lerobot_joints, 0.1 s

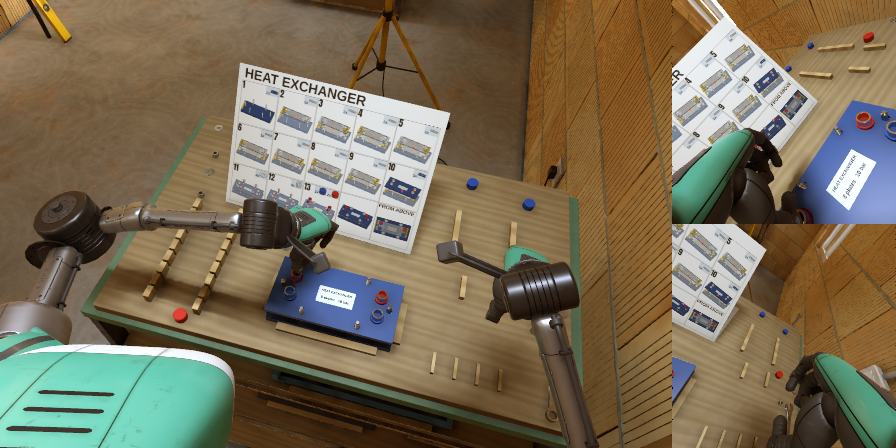R joints 103 64 -61 107 77 -92 39, 520 -268 250, -1 0 -100, 100 2 -1, 18, tips 16 24 107, 17 70 108, 6 44 74, -10 40 66, -22 39 60. L joints 90 37 -69 114 56 -90 62, 511 45 124, 0 -1 -100, -99 16 0, 19, tips 17 -23 107, 17 -71 107, 6 -43 74, -10 -41 65, -21 -39 60. Torso joints 217. Base. Camera 83 -211 907, 53 27 -81, 49 -87 4
{"right_j1.pos": 102.9, "right_j2.pos": 64.1, "right_j3.pos": -61.4, "right_j4.pos": 107.5, "right_j5.pos": 77.2, "right_j6.pos": -92.3, "right_j7.pos": 38.7, "right_grip.pos": 19, "right_thumb_x.pos": 16.5, "right_thumb_y.pos": 23.6, "right_thumb_z.pos": 106.6, "right_index_x.pos": 16.9, "right_index_y.pos": 70.4, "right_index_z.pos": 107.5, "right_middle_x.pos": 6.1, "right_middle_y.pos": 43.5, "right_middle_z.pos": 74.3, "right_ring_x.pos": -9.8, "right_ring_y.pos": 40.2, "right_ring_z.pos": 66.4, "right_little_x.pos": -21.6, "right_little_y.pos": 39.2, "right_little_z.pos": 59.9, "left_j1.pos": 90.0, "left_j2.pos": 37.0, "left_j3.pos": -69.4, "left_j4.pos": 114.2, "left_j5.pos": 55.9, "left_j6.pos": -89.8, "left_j7.pos": 61.8, "left_grip.pos": 20, "left_thumb_x.pos": 17.1, "left_thumb_y.pos": -23.1, "left_thumb_z.pos": 106.6, "left_index_x.pos": 17.0, "left_index_y.pos": -70.8, "left_index_z.pos": 107.3, "left_middle_x.pos": 6.3, "left_middle_y.pos": -43.2, "left_middle_z.pos": 74.0, "left_ring_x.pos": -9.6, "left_ring_y.pos": -40.9, "left_ring_z.pos": 64.9, "left_little_x.pos": -21.4, "left_little_y.pos": -38.8, "left_little_z.pos": 59.6, "t1.pos": 217.2, "forward.pos": 0.0, "left.pos": 0.0, "turn_left.pos": 0.0}

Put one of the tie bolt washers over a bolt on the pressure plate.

{"right_j1.pos": 98.2, "right_j2.pos": 64.4, "right_j3.pos": -64.8, "right_j4.pos": 103.3, "right_j5.pos": 69.9, "right_j6.pos": -86.9, "right_j7.pos": 41.0, "right_grip.pos": 19, "right_thumb_x.pos": 16.5, "right_thumb_y.pos": 23.5, "right_thumb_z.pos": 106.6, "right_index_x.pos": 16.7, "right_index_y.pos": 69.9, "right_index_z.pos": 107.7, "right_middle_x.pos": 6.1, "right_middle_y.pos": 43.5, "right_middle_z.pos": 73.7, "right_ring_x.pos": -10.6, "right_ring_y.pos": 40.2, "right_ring_z.pos": 66.0, "right_little_x.pos": -21.5, "right_little_y.pos": 39.2, "right_little_z.pos": 59.9, "left_j1.pos": 86.3, "left_j2.pos": 45.7, "left_j3.pos": -68.0, "left_j4.pos": 113.2, "left_j5.pos": 57.8, "left_j6.pos": -81.8, "left_j7.pos": 51.4, "left_grip.pos": 20, "left_thumb_x.pos": 17.0, "left_thumb_y.pos": -22.8, "left_thumb_z.pos": 106.4, "left_index_x.pos": 17.0, "left_index_y.pos": -70.9, "left_index_z.pos": 107.2, "left_middle_x.pos": 6.3, "left_middle_y.pos": -43.0, "left_middle_z.pos": 73.9, "left_ring_x.pos": -9.6, "left_ring_y.pos": -40.4, "left_ring_z.pos": 66.0, "left_little_x.pos": -21.2, "left_little_y.pos": -38.9, "left_little_z.pos": 59.8, "t1.pos": 218.3, "forward.pos": -0.1, "left.pos": 0.1, "turn_left.pos": 0.0}
